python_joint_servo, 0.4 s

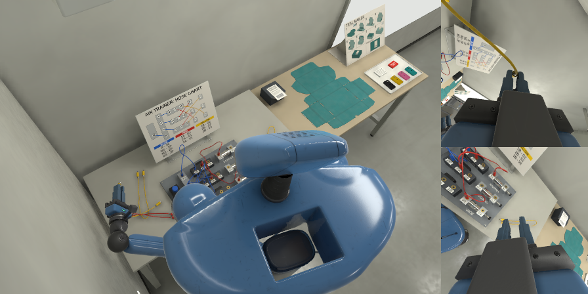R joints 31 -3 142 36 -109 -82, 434 -279 300, 60 30 -74, 79 -37 50, 22. L joints 77 -3 133 82 -90 70, 365 463 395, 98 -14 -11, 17 49 86, 11. Torso joints 747. Base. Camera -262 286 1586, 49 -20 -85, -32 -95 4
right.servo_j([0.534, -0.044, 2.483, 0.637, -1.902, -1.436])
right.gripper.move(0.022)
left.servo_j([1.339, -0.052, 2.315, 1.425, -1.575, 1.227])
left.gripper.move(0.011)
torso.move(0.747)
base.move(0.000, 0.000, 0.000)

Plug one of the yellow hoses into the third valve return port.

left.servo_j([1.355, -0.078, 2.284, 1.753, -1.340, 1.224])
left.gripper.move(0.000)
